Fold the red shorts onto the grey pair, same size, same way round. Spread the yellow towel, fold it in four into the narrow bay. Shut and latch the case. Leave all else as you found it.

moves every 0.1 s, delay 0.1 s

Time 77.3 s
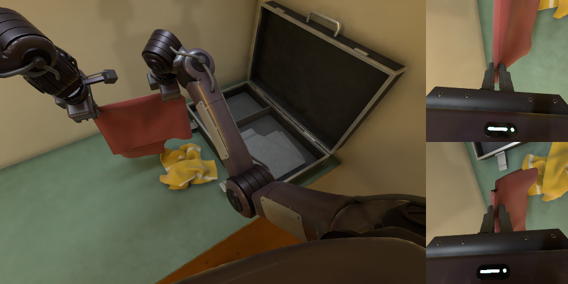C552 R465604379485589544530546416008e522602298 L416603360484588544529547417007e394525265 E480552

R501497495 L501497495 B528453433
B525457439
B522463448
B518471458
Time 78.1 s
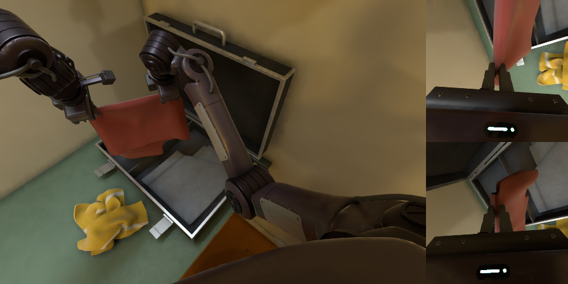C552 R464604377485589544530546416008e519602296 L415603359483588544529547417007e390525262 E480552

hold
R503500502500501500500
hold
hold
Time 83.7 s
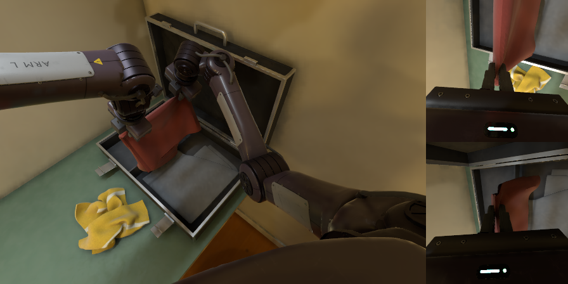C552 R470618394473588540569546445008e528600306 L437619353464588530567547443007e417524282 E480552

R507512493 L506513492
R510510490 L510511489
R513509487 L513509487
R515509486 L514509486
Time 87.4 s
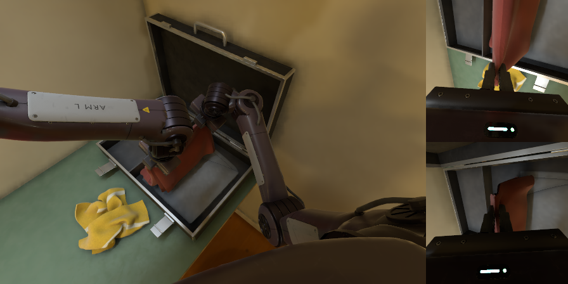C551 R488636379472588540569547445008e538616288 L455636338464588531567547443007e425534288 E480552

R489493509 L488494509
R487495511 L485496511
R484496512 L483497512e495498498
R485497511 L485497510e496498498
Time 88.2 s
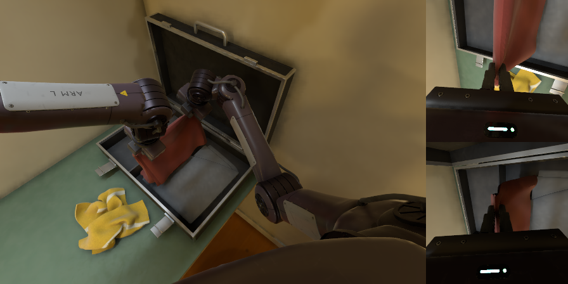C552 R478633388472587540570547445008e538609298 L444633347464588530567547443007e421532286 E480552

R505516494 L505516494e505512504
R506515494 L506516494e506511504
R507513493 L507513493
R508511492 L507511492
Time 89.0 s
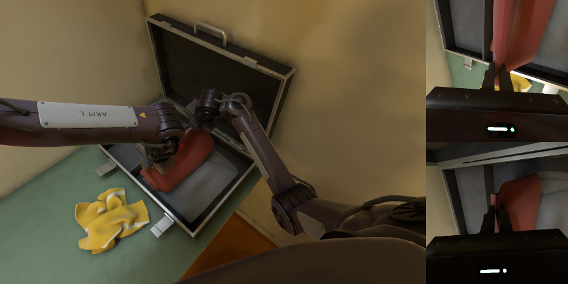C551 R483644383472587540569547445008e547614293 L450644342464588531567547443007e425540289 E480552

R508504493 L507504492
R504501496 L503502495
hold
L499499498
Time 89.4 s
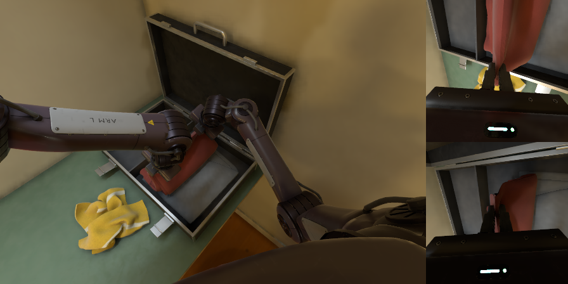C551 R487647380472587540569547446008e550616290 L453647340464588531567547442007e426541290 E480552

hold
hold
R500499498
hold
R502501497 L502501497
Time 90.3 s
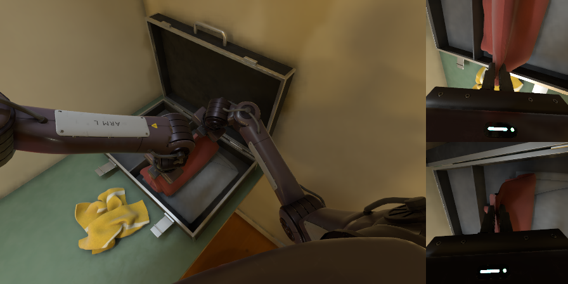C551 R489648378472587540569547445008e552617287 L456648338464588531567547443007e428543290 E480552

R512508489 L511508489
R511508489500501500500 L510509489e509507502
R510509490 L511509489500499499500e509507502
R511509490 L511509489e510506502
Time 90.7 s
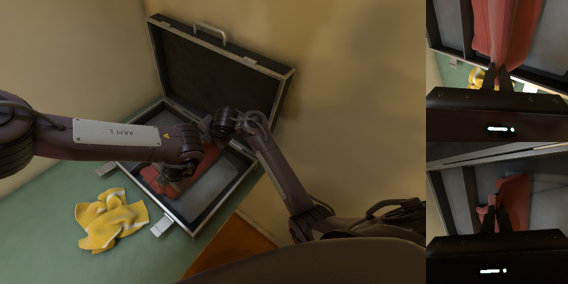C551 R493652374472587540569547445008e556619282 L460652334464588531567547443007e431546291 E480552

R511509489 L510509489e510507503
R510509489e512501495 L510509490e509510501
R511510489e512500495 L510509489
R510509490500500499500e510499494 L510509489
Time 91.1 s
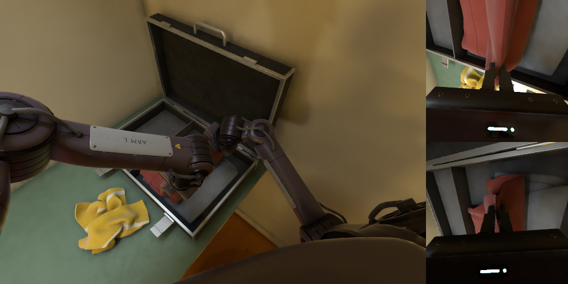C551 R499657369473587540569547445008e562620278 L466657329465588530568547443007e436549292 E480552

R511509490499500499500e509499494 L511510489
R511510489 L511510489499500499500
R510510489 L510510489
R510510490499500499500 L510510490
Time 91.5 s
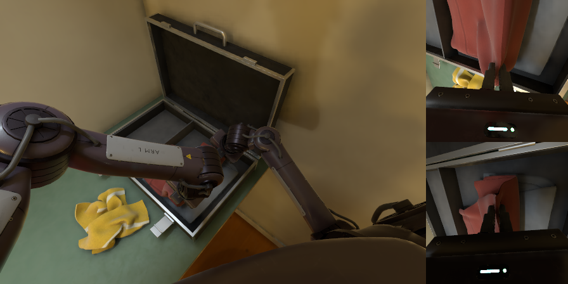C551 R503661366473588539569546444008e567620274 L470661325465589530568546443007e439553292 E480552

R510510490 L510511490500500499500
R510511490499500499500 L509511490499500499500
R510511490 L509511490499500499500e503515498
R509511491499500499500 L509512491499500498500e500519497
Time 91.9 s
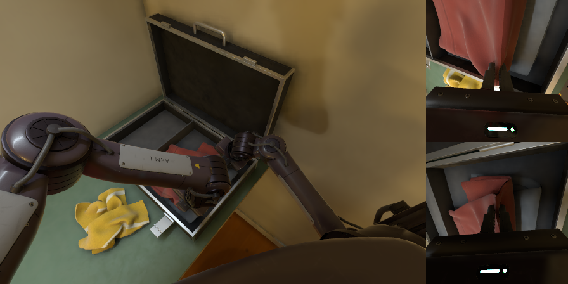C551 R508666362474589538569545443008e571620270 L475666321466589529568545442007e443558292 E480552

R508513491 L508513491e501517497
R508513492499500499500 L507513492499500499500
R507513492499500498500 L508513492499500498500e503515497
R506511494499500499500 L506511494e498516496
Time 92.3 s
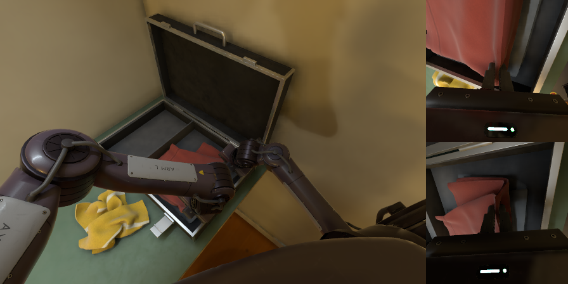C551 R512673358475590536570543443008e575619267 L479673318468591527569542441007e444565291 E480552

R504508495499499499500 L503508495e498511497
R502504497 Le500506498
L500501498
hold
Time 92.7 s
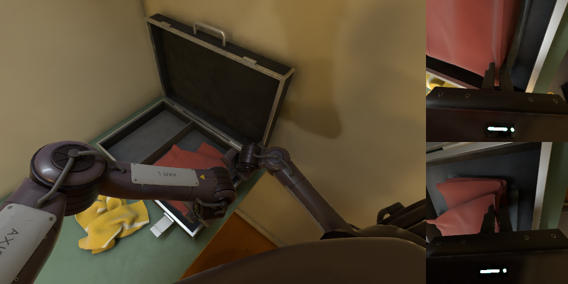C551 R514677356476591535571541443008e577618266 L481677316469591527570541441007e444570289 E480552

hold
R500500498499500499500 L500500498499500499500
R501501497 L501501497498500498500
R502501496498500499500 L502502496498500498500
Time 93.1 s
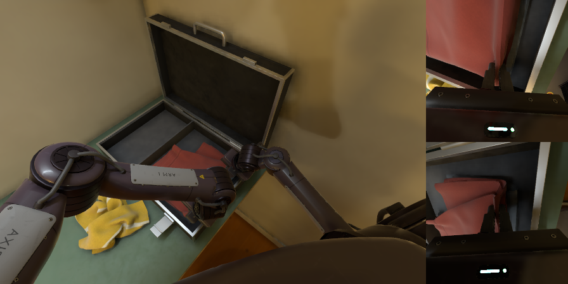C551 R514677356477591534571540442008e576619266 L481677316469591526570540441007e443570289 E480552

R504502495497500498500 L502503494498500497500
R504503494497500497500 L503503493497500496500
R503503494497500497500 L503503493497500497500
R503503495 L502503494497500498500
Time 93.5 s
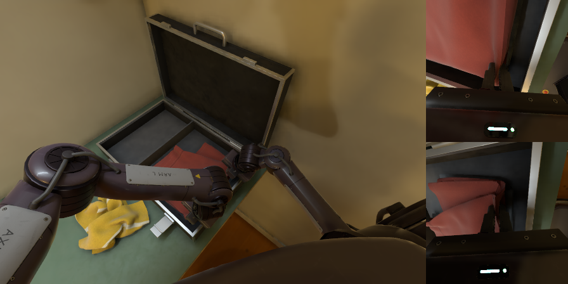C551 R516678354479593531572536441008e575619266 L482678314473593523571536439007e441571289 E480552

R503502496498500499500 L502502496498500498500
hold
hold
hold
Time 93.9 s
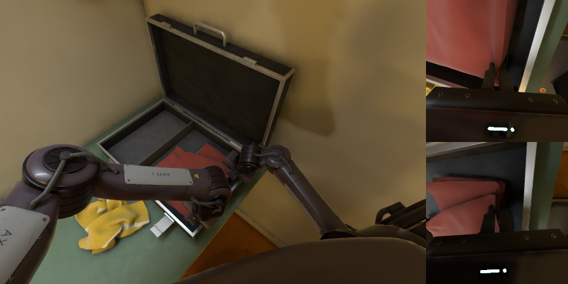C551 R517679353480594528572534440008e574619266 L483679313475595521572533439007e441571289 E480552

hold
L500499499500500500500
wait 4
R502501499499500499506 L500502497499500499507
R503501499499500498514 L500502496498500498514
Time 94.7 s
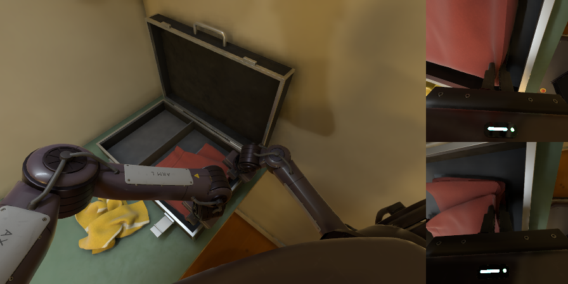C551 R517679353480594528572533440008e574619266 L483679314475594521572533439007e441571289 E480552

R503498499498501497500 L501499496497500498500
R503495498498500497500 L501496496497500498500
R501496499499500498500e482506495 L500496497
R499497499e473508486
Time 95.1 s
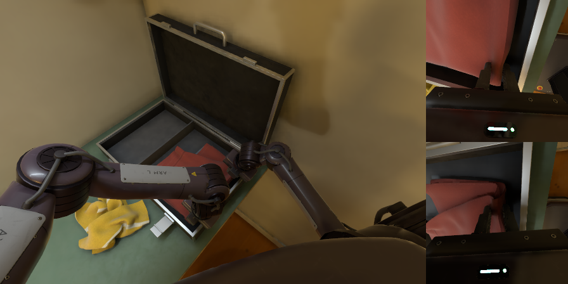C551 R518678353483595526573530439022e572620267 L484678312478596518573529438021e439571289 E480552

Re473507484
Re476505485 L499499499
R500499499e478504487
Re480502488
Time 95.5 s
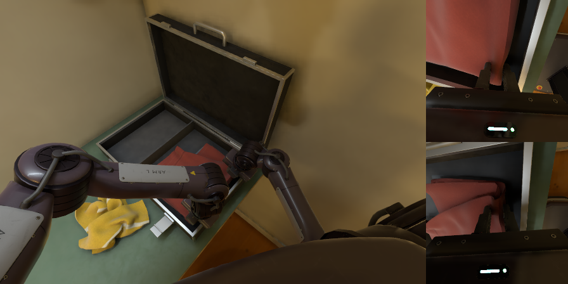C551 R518678353483595525573529439022e560623259 L484678313478596518573528438021e439570289 E480552

Re482501490
Re483500491
R500496498500500499500e485500494 L500496498500500499500
R501488498499500498500 L500488498499500498500
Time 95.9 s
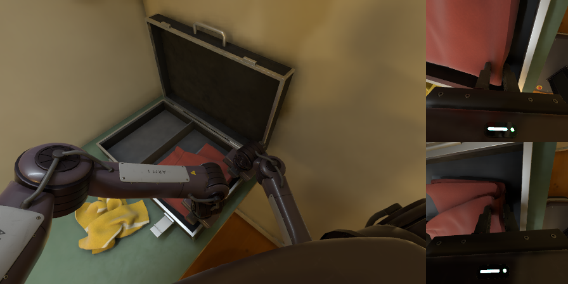C551 R518678353483595525573529439022e551624254 L484678313478596518573528438021e439570289 E480552

R501481498498500498500 L500482498498500497500
R500481499497500498500 L500482499498500497500
R498483500497500498500 L499483500498500498500
R497484501497500498500 L498484501497500498500
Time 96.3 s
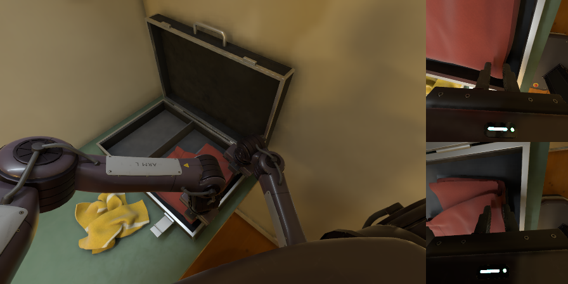C551 R518671353486597521574525438022e546624254 L484670313482597516574524437021e434567290 E480552

R496484502497500498500 L496485502498500497500
R494484503498500498500 L494484503498500497500
R493485504498500498500 L493486503498500498500
R495488503498500498500 L494489503498500498500
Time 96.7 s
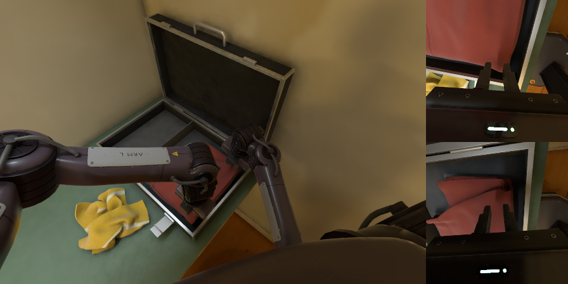C551 R516664354489598517575520437022e543624258 L482664314486598512575518436021e429563290 E480552

R496493501 L496493502
R498496500
hold
L500499498
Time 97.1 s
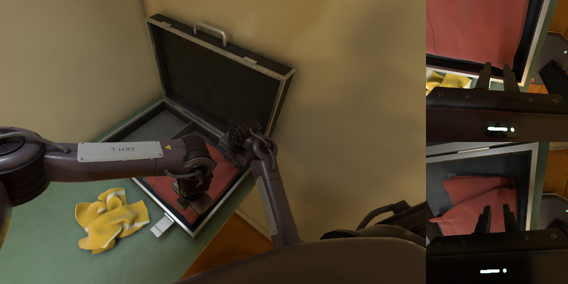C551 R515661355490598516575518436022e542623261 L481661315487599510575516436021e427561289 E480552

hold
hold
hold
R499500499 L499500500
R498500499
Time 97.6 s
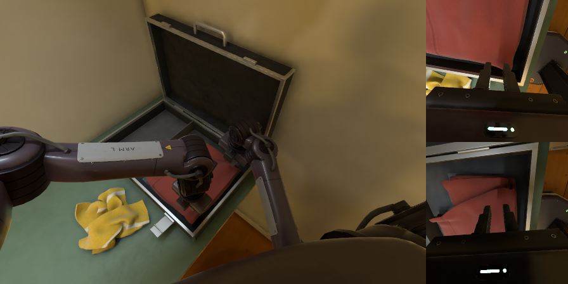C551 R515661355490598516575518436022e542623261 L481661315487599510575517436021e427561289 E480552

hold
hold
R498493497500499500503 L493492498500500499503e491491499
R496486496500498500505 L485483497499500498505e484481498
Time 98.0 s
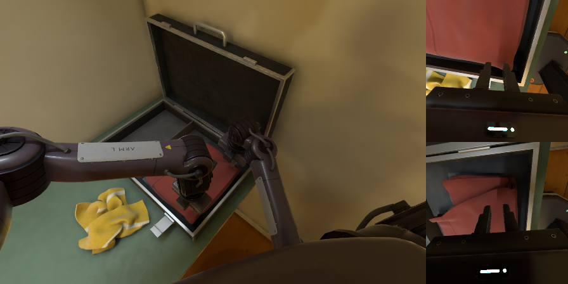C551 R515661355490598516575518436022e542623261 L481661315487599510575517436021e427561289 E480552

R493478494501497499500 L475474496498500498500e474478494
R492474492501497499505 L469469494498500497508e465473489
R491476491502496499500 L467472493498500497500e465475486
R490482491502496499503 L465480493498500497504e465483482
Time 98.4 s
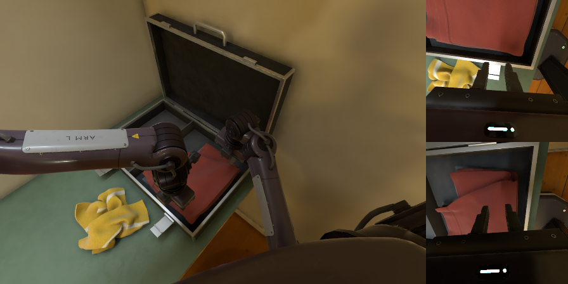C551 R512653353490598516577518439029e539623260 L471651314491599508575513436028e415551286 E480552

R491489491501496499500 L465490493498500497500e465490479
R491495491501495499503e497503500 L464497493498500498503
R490496492501495499500 L463499493
R489496491501496499503 L462499492499500499503
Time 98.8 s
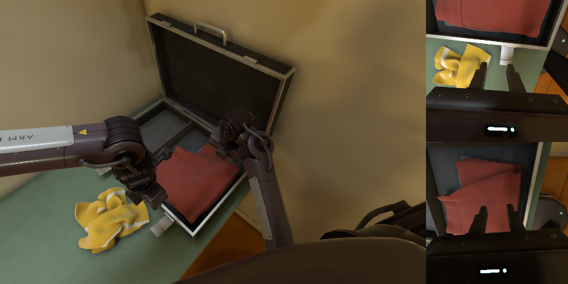C551 R508647349490598518582518447035e538623259 L454645311495600505576507435035e400545278 E480552

R490498490501496499500 L461500490
R489497490501496500500 L461499491499500499500
R489497490501496500500 L460500490
R489498490501495499505 L459500489499499499505
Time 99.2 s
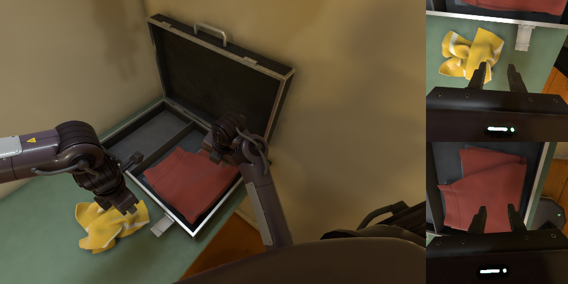C551 R503646346490598519585518451038e539623258 L438646308496600504576505435038e388544266 E480552

R489499490501495499500 L459499489e481495470
R488498490501496499503 L458499489499500500503
R488498489501496499500 L458499488499500499500
R488499489501496499500 L457500487499500499500
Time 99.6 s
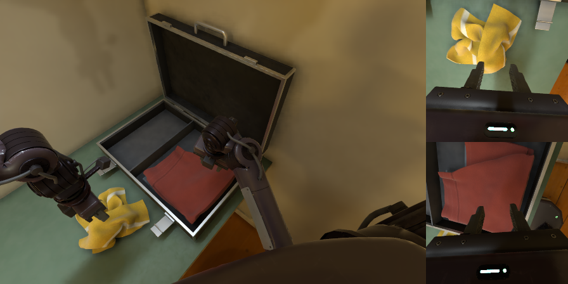C551 R498645342490598520589517458046e541623257 L419645304498600502576503435046e379542252 E480552

R488499489501495500500 L456500487499500499500
R488499490501495500504 L457499487499500499504e492498474
R490499491501497499500 L465499489499500500500
R494500494501498500500 L476499492
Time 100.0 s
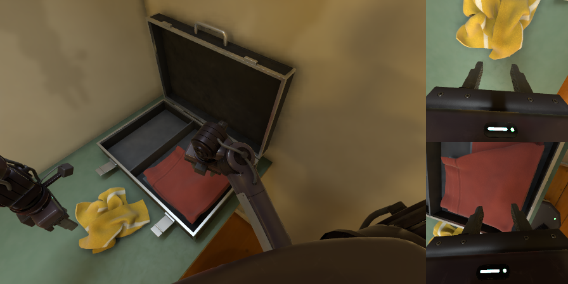C551 R492645337490597521592517465050e543624256 L398646298500600501576500435050e373542237 E480552

R498500497 L488499495
hold
hold
hold
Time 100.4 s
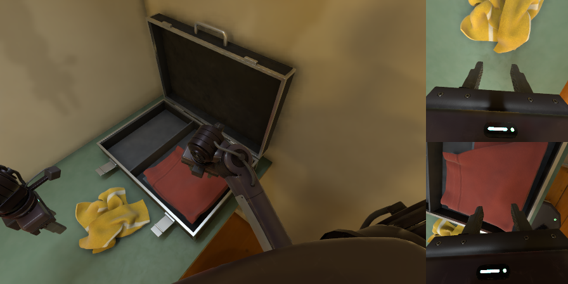C551 R490645336490597522593517466050e544624256 L393646296500600500576500435050e372543233 E480552

hold
hold
L502499500
R503499500 L503499500
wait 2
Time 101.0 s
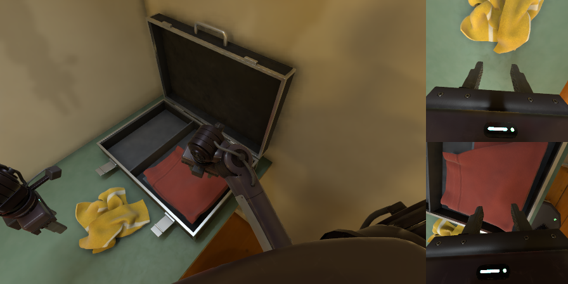C551 R490645336490597522593517466050e544624256 L393646296500600500576500435050e372543233 E480552

hold
B500501504
B498504514
B495508528
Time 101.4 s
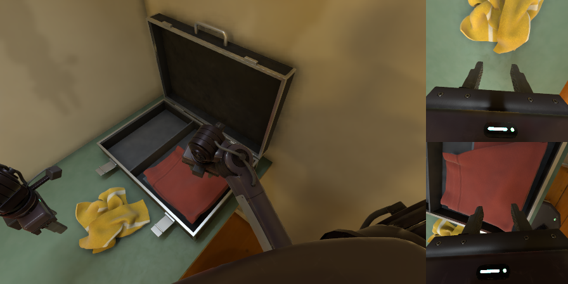C551 R490645336490597522593517466050e543624256 L393646296500600500576500435050e372543233 E480552

B493511541
B491514553
B489517562
B488518568
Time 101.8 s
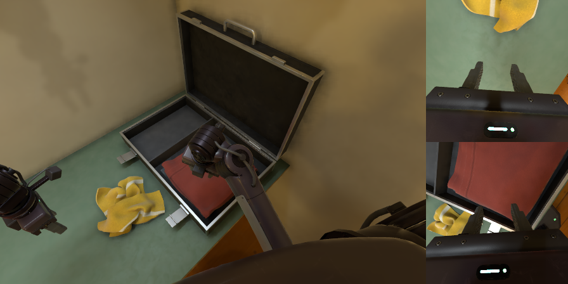C551 R490645336490597522593517466050e541624255 L393646296500600500576500435050e371542228 E480552

B488519570
B489518569
B489517565
R502500500500500500500 B490515558
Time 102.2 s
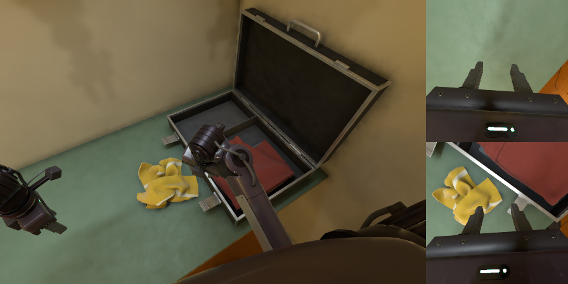C551 R491645336490597522593517466050e544624256 L393646296500600500576500435050e373543233 E480552

B492513548
B494510536
B496506522
hold
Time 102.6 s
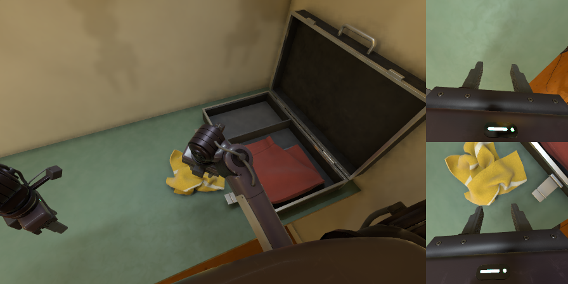C551 R491645337490597522593517466050e544624257 L394646297500600501576500435050e373543234 E480552

hold
hold
hold
hold
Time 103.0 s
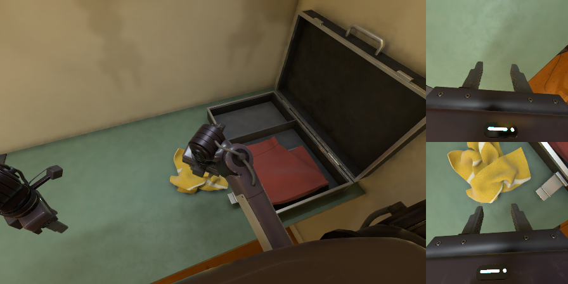C551 R491645336490597522593517466050e543624256 L393646296500600500576500435050e372542233 E480552

hold
hold
hold
L502499500
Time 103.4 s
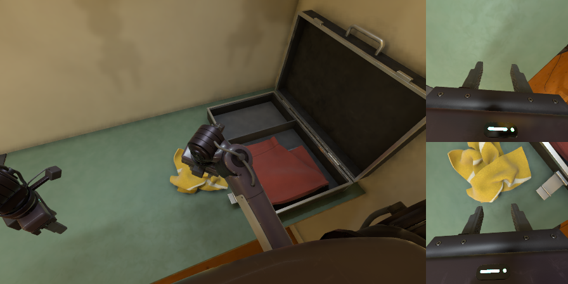C551 R490645336490597522593517466050e544624257 L393646296500600500576500435050e372543233 E480552

Re504500503
Re510501506
Re514501508
Re514500509
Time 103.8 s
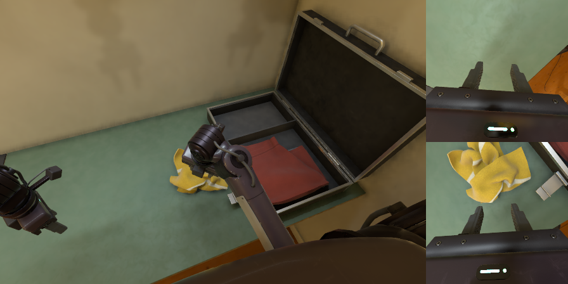C551 R490645336490597522593517466050e546624257 L393646296500600500576500435050e372543233 E480552

Re513500510
Re512500511
Re511499511
Re510498512
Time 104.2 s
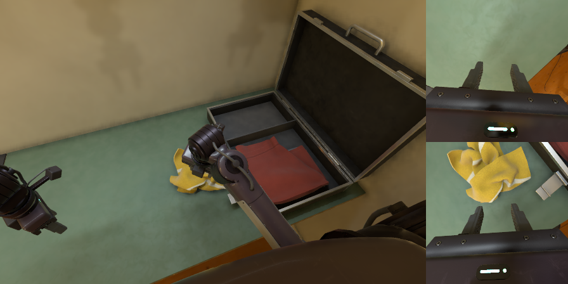C551 R490645336490597521593517466050e552624261 L393646296500600500576500435050e372543233 E480552

Re509498513
Re508498513
R503501503501497499500 L506500504500501500500
R504505507502494498500 L513501510500502500500
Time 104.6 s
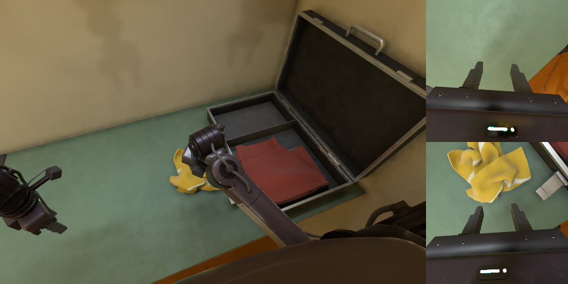C551 R490645336490597522593517466050e557623266 L393646296500600500576500435050e372543233 E480552

R505508512503490498500 L520502518500504500500
R508511516505486497500 L526503524500506500500
R509512517505484496500 L529504526500506500500
R508511516505484496500 L528504525500506501500
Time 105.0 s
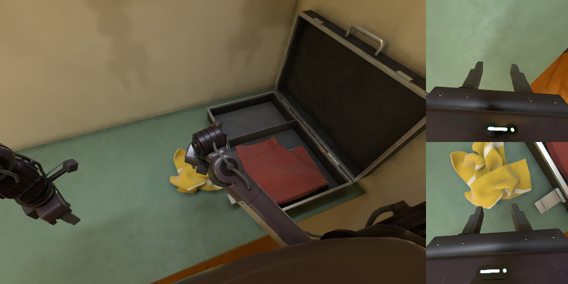C551 R492649342490596525597515482050e557623265 L401647304500600500572500431050e375543244 E480552

R507509514506484497500 L527504523500506500500e517500534
R506508513506484497500 L526504521500506500500
R506508511505484496500 L525504519501506500500
R506508509504484496500 L524505518501505500500
